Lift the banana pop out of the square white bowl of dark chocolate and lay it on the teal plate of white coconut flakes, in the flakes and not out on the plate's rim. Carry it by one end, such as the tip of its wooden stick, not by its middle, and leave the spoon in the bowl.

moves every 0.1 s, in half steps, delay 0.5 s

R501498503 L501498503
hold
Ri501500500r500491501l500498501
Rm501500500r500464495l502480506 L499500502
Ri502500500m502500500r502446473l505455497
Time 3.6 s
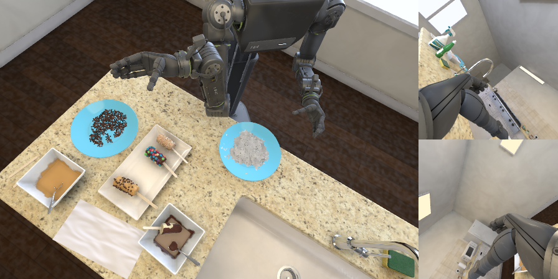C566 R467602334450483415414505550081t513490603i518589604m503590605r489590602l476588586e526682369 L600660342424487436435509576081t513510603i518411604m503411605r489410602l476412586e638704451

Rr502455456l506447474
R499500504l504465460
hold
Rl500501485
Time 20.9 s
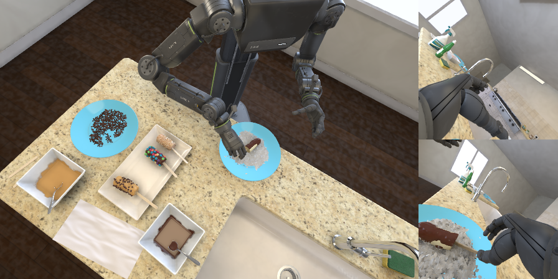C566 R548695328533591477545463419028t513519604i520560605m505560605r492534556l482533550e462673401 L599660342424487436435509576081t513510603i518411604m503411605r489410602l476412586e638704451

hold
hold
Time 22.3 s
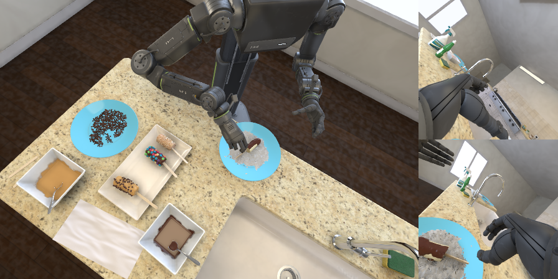C566 R546685329533591477546463419028t513519604i520560605m505560605r492534556l482533550e458667398 L599660342424487436435509576081t513510603i518411604m503411605r489410602l476412586e638704451

hold
hold
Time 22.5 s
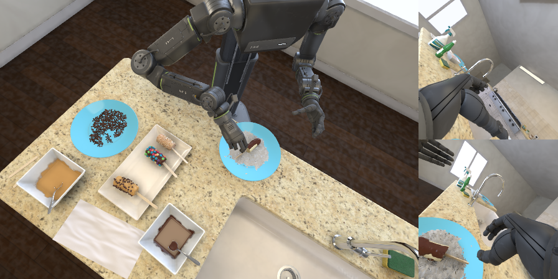C566 R546685329533591477546463419028t513519604i520560605m505560605r492534556l482533550e458667398 L599660342424487436435509576081t513510603i518411604m503411605r489410602l476412586e638704451

hold
hold
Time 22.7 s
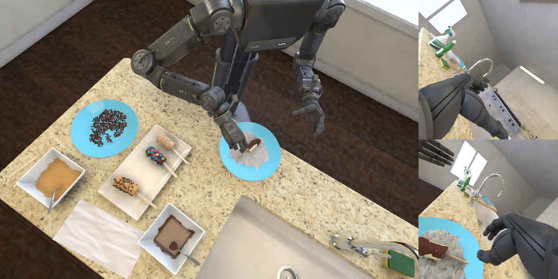C566 R546685329533591477546463419028t513519604i520560605m505560605r492534556l482533550e458667398 L599660342424487436435509576081t513510603i518411604m503411605r489410602l476412586e638704451

hold
hold
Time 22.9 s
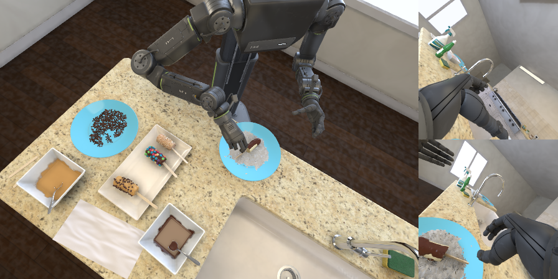C566 R546685329533591477546463419028t513519604i520560605m505560605r492534556l482533550e458667398 L599660342424487436435509576081t513510603i518411604m503411605r489410602l476412586e638704451

hold
hold
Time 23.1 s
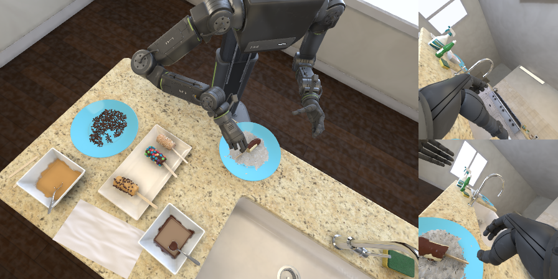C566 R546685329533591477546463419028t513519604i520560605m505560605r492534556l482533550e458667398 L599660342424487436435509576081t513510603i518411604m503411605r489410602l476412586e638704451

hold
hold
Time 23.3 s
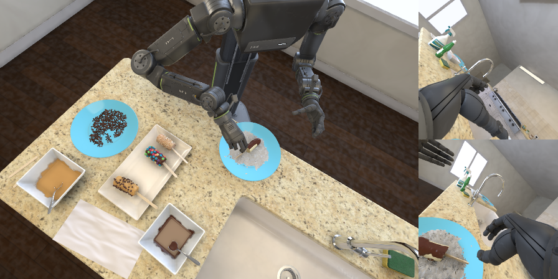C566 R546685329533591477546463419028t513519604i520560605m505560605r492534556l482533550e458667398 L599660342424487436435509576081t513510603i518411604m503411605r489410602l476412586e638704451

hold
hold
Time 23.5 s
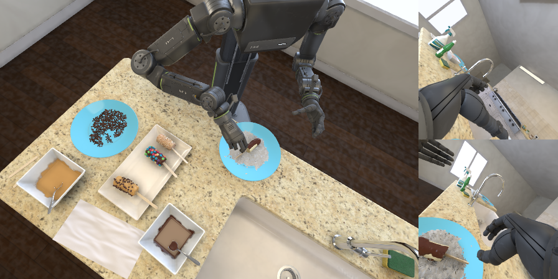C566 R546685329533591477546463419028t513519604i520560605m505560605r492534556l482533550e458667398 L599660342424487436435509576081t513510603i518411604m503411605r489410602l476412586e638704451

done
